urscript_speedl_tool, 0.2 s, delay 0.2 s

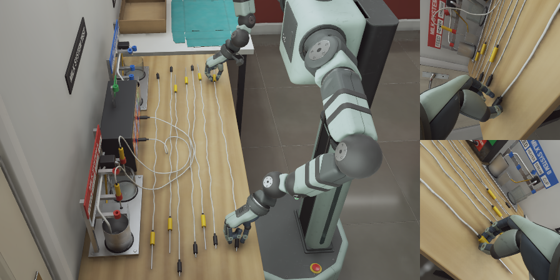R 25 1027 1473, 0 100 2, -100 0 -2, 8, tips 13 28 104, 20 48 106, 6 48 106, -8 36 47. L 81 1024 696, 1 94 -33, 100 2 7, 11, tips 13 -23 104, 13 -57 106, 6 -36 62, -9 -33 55. Base. Camera 1039, 1 68 73, 100 -1 0

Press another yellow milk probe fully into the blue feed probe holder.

speedl(in_tool([0.000, 0.000, 0.000, 0.00, 0.00, 0.00]), a=5) # right
rq_move(255) # right
set_thumb([0.000, 0.000, 0.000]) # right
set_index([0.002, 0.007, 0.002]) # right
set_middle([-0.001, 0.005, 0.005]) # right
set_ring([0.000, 0.000, 0.000]) # right
speedl(in_tool([-0.001, 0.004, 0.011, 0.11, 0.01, 0.31]), a=5) # left
rq_move(220) # left
set_thumb([0.000, 0.000, 0.000]) # left
set_index([0.000, 0.000, 0.000]) # left
set_middle([0.000, 0.000, 0.000]) # left
set_ring([0.000, 0.000, 0.000]) # left
set_base([0.000, 0.000, 0.00])
